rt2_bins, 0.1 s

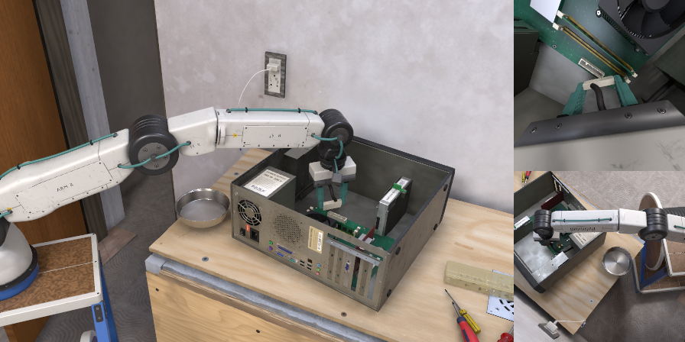R 144 -880 939, 1 -7 -100, 10 99 -7, 51. Camera -808 -350 1725, 80 -27 -54, -31 -95 0

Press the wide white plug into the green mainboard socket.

0 125 128 129 128 131 158 159
